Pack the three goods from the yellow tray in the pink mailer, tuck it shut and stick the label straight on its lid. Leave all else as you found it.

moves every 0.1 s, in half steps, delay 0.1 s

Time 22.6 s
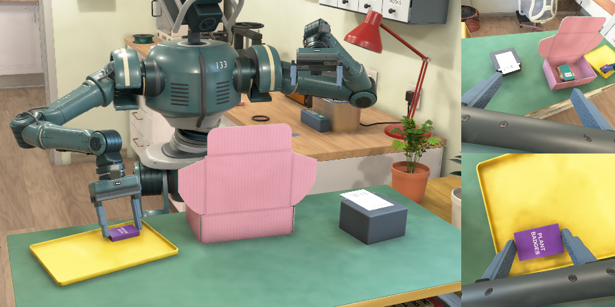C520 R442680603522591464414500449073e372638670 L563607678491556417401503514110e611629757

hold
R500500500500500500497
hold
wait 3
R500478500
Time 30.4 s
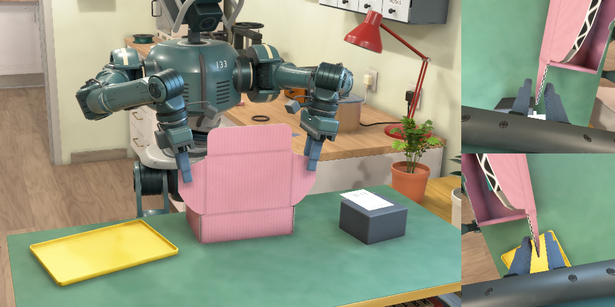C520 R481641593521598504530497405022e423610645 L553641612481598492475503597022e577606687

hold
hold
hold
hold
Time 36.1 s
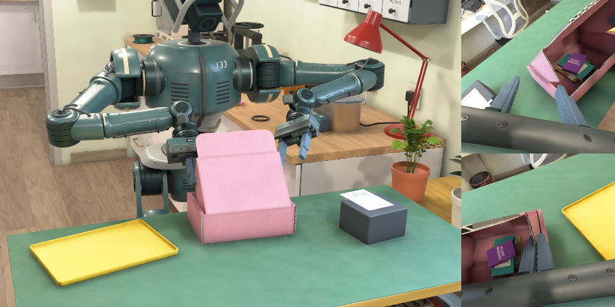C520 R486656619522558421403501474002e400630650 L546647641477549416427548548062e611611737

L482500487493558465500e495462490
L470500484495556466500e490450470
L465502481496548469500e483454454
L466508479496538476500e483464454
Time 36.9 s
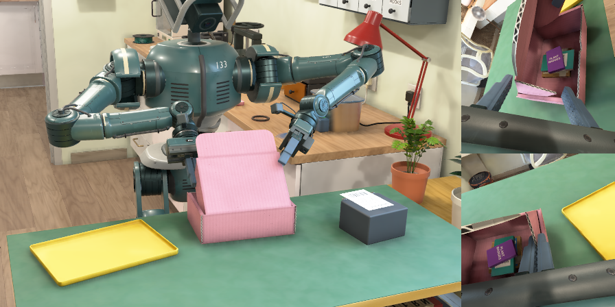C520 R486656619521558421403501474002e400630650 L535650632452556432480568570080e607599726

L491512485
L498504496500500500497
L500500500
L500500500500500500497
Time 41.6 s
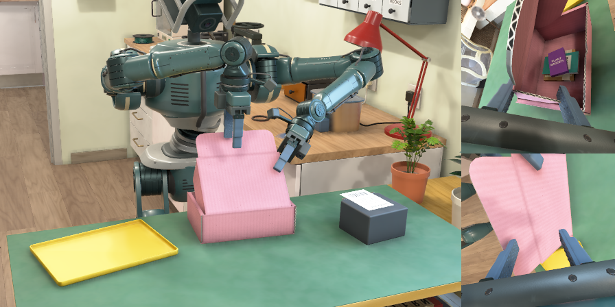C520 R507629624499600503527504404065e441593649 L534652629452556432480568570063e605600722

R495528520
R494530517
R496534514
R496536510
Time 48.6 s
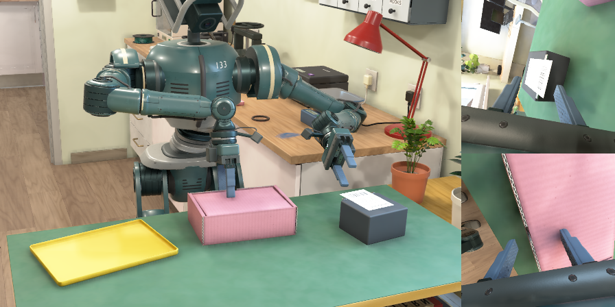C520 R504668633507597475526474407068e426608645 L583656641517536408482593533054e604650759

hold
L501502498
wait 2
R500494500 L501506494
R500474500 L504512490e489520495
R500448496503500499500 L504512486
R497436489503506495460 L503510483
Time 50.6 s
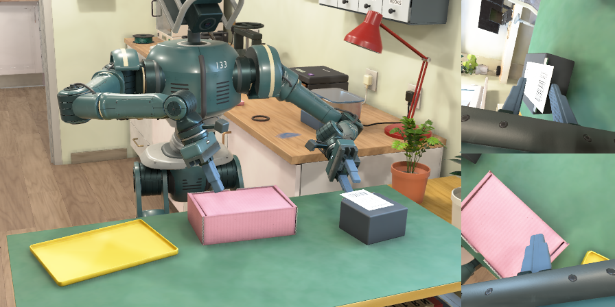C520 R500653604543589485468500405000e410614646 L586661632517537408483593534034e600657751

L500500500
hold
hold
hold
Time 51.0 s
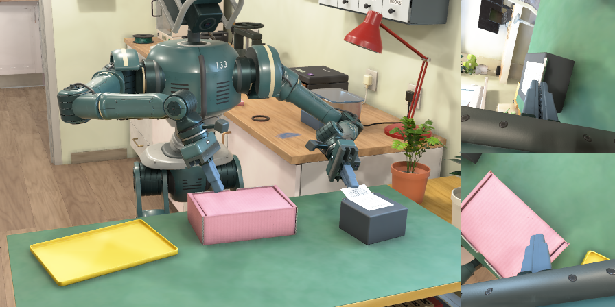C520 R500653604543589485468500405000e410614646 L586661632517537408483593534000e600657751

hold
hold
L500484500
L502464501
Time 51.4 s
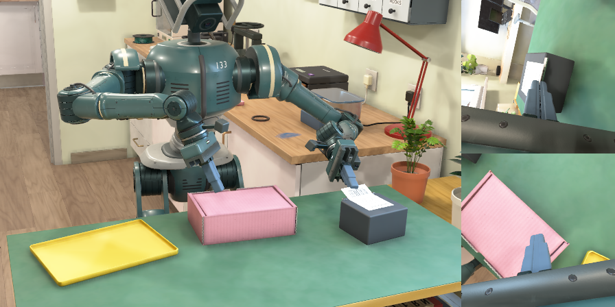C520 R500653604543589485468500405000e410614646 L586661632517537408483592534000e600657751

L501446503
L494436506
L477428502500502500500
L454426498502504501500
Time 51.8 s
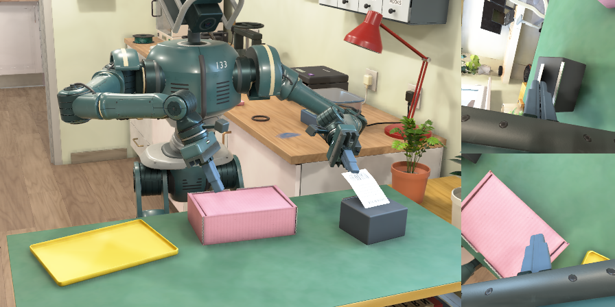C520 R500653604543589485468500405000e410614646 L585649632517537408483593534000e602653749

L421448491503508502500
L395476484504512500500
L382494481504512500500
L382498481503512502500
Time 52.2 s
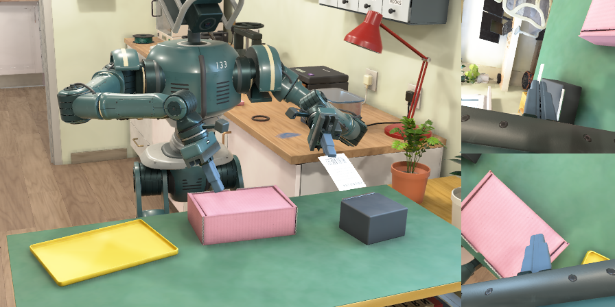C520 R500653604543589485468500405000e410614646 L567640630511539409484591537000e600654736

L381498483503512502500
L383498484506512501500
L381498483506510501500
L382496481503508502500e440494418
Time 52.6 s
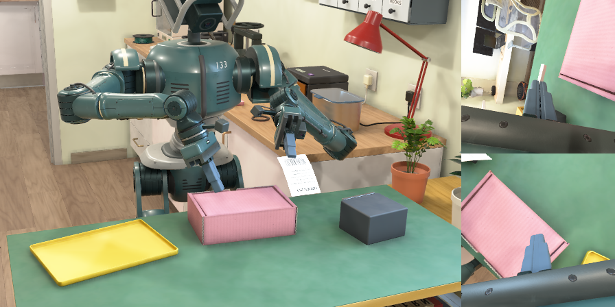C520 R500653604543589485468500405000e410614646 L541640626503543410486590542000e589659718

L384494482503506502500e459462418
L391496482503506502500e470442423
L418504484e481448443
L447510491e492464467
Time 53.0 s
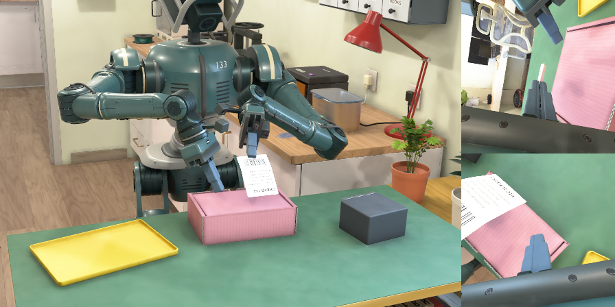C520 R500653604543589485468500405000e410614646 L518640622498545411487588545000e578653700

L474508496
hold
hold
L502500501500502500500
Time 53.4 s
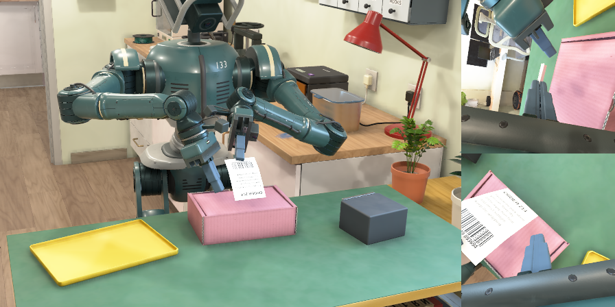C520 R500653604543589485468500405000e410614646 L513641621498545411487588545000e576648695

hold
hold
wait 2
L500498500
hold
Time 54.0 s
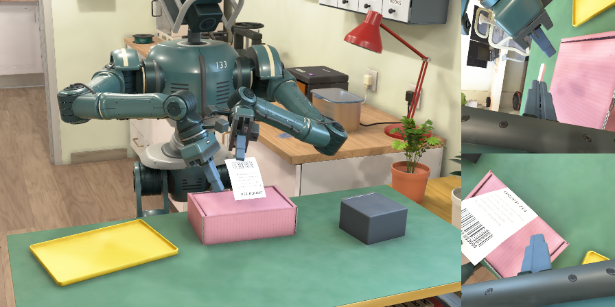C520 R500653604543589485468500405000e410614646 L513641621497545411487588545000e577648695

hold
hold
L499516502e512490503
L497532505e526474504
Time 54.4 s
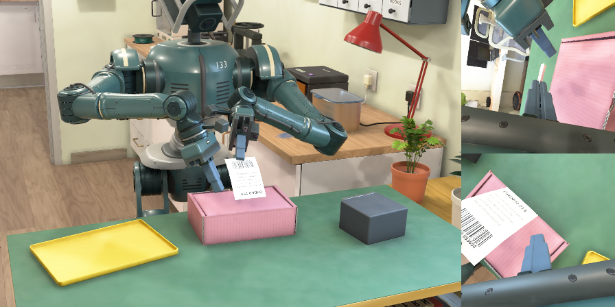C520 R500653604543589485468500405000e410614646 L513641621497545411487588545000e577648695

L497542508e534454502
R502500501 L498542511e534440498
R516502505 L498538515e529434495
R530506509 L496534518502502501500e521430492
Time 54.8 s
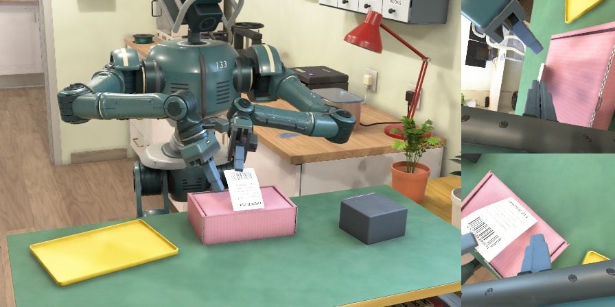C520 R500653604543589485468500405000e410614646 L512649623498545411487589545000e583639695

R541506514 L496530518e514428490
R544508516 L494528517e504428486
R547508515 L493526515e490430482
R545510514 L497524512e489430484
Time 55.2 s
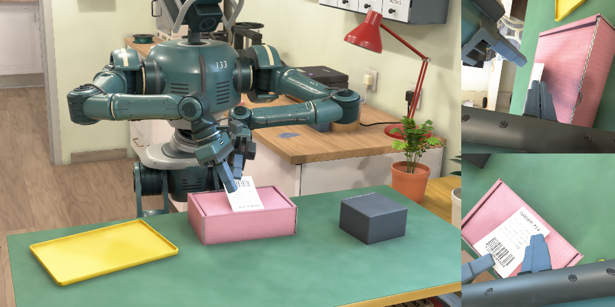C520 R509654607543589486468500405000e416614645 L511656627497545411487588545000e585624693

R541512514 L498524511e480432483
R533516511e526500500 L499524509e477432484
R522520506 L499520506e470436484
R511526505 L500516504e471444487
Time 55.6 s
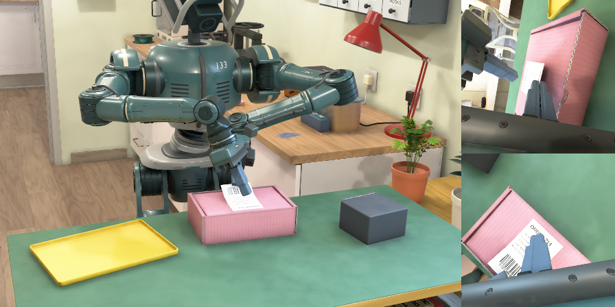C520 R517657610543589486468500405000e423614645 L511660628497545411487588545000e581610690

R503528502 L501512503e479466492
R500522500
R500520500
R500518500
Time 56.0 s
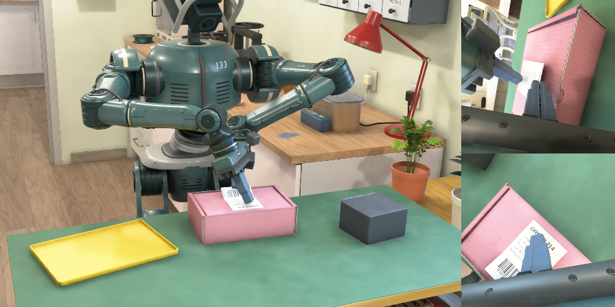C520 R518662610543589485468500405000e424616645 L510662629497545411487588545000e577602688

R500510500
hold
hold
hold
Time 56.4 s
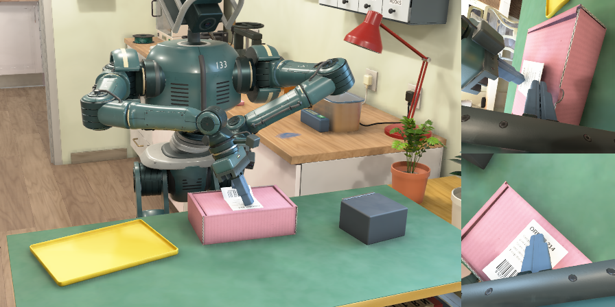C520 R518663610543589485468500405000e424617645 L510662629497545411487588545000e577602688

L500496500501500498513
L500492500
hold
L500494504
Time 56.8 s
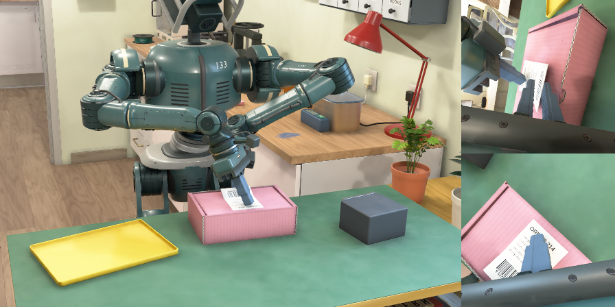C520 R518663610543589485468500405000e424617645 L511661629497545411487588545013e577602688

L500490514
R498508499500502500500 L500484526
L504482531
R498504499 L509480531
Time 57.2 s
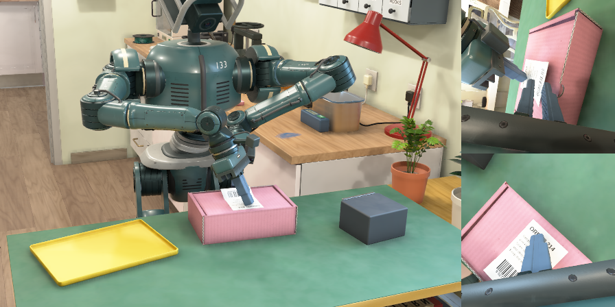C520 R518663610543589485467500405000e424617645 L511659633497545411487588545013e578600689

R499492502 L528474527
R497480508 L551468520500500500540
R492478528 L575468509500498500540e564470568
R486488545 L586468497500498500540
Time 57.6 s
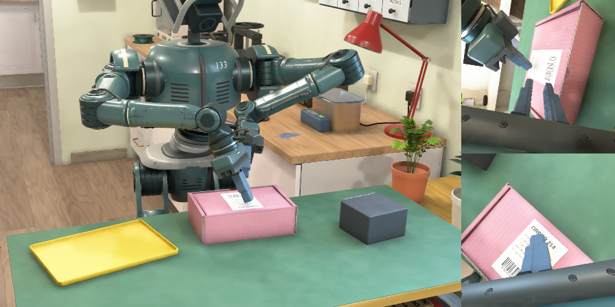C520 R517661612543589485467500406000e423616645 L518653638497545411487588545023e585597695

R486504541 L591470490502500501533e575494596
R493512526 L590474488e571514598
R497520512 L573480489500500500500e553526578
R498518503 L550484491e535526554
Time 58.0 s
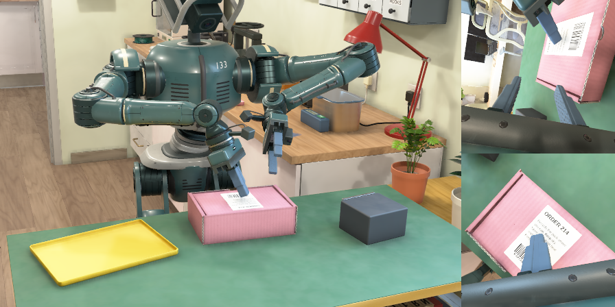C520 R515662619543589485467500406000e419616645 L538647636497545411486588545059e600595714

R498500503 L525492494e516516527
R499480509 L508498498
R492476528
R486490545 L500500500
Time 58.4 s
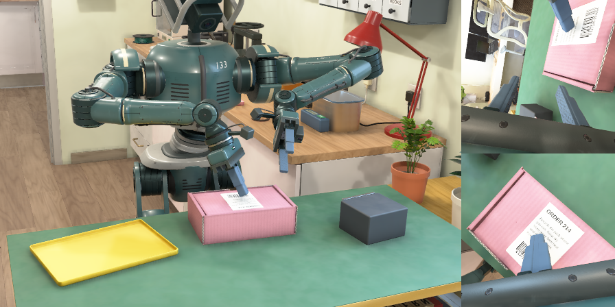C520 R515661621543589485467500406000e418616645 L542645635497545411487588545060e605599722

R486504541
R493512526
R497520512
R498518503
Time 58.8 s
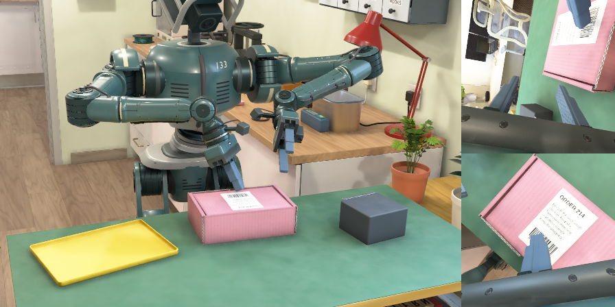C520 R513662628543589485467500405000e415615645 L542645635497545411487588545060e605599722

R500496500
R497468501
R487448502
R472442506500500500540
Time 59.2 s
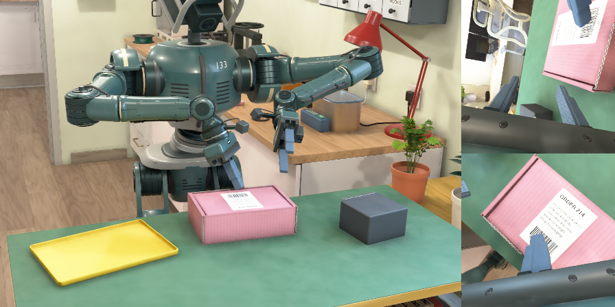C520 R512659629543589485467500406000e414615645 L542646635497545411487588545060e605599722

R448442512500500500540
R429446515500500500540
R418450518500500500540
R418452518502500501540
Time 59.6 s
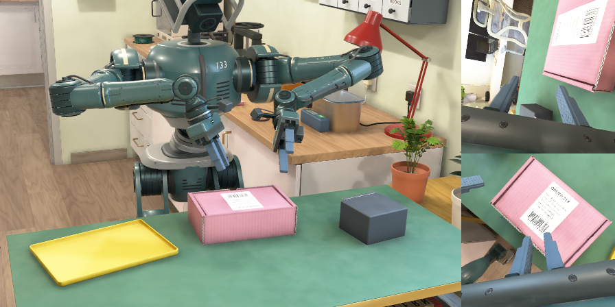C520 R500647631543589485467500405023e405610647 L542645635497545411487588545060e605599722

R434462516502500501532
R456474510
R480488506
hold
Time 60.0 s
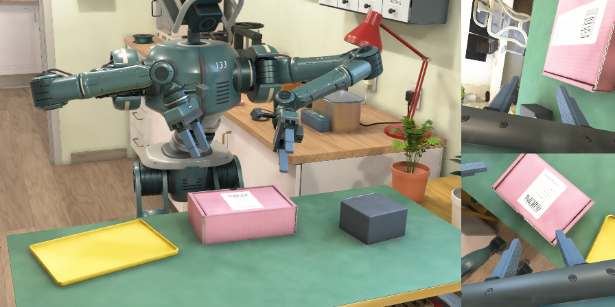C520 R488640634543589485467500406059e392607652 L542645635497545411487588545060e605599722

R500500500
hold
hold
hold
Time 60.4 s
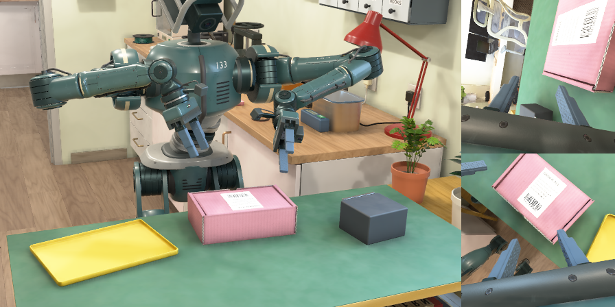C520 R487639634543589485467500405060e391607652 L542645635497545411487588545060e605599722

hold
hold
hold
hold
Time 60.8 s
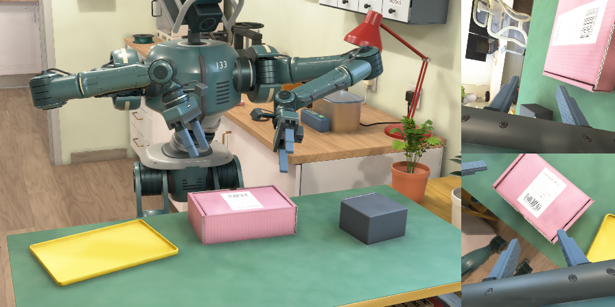C520 R487639634543589485467500405060e391607652 L542645635497545411487588545060e605599722

done
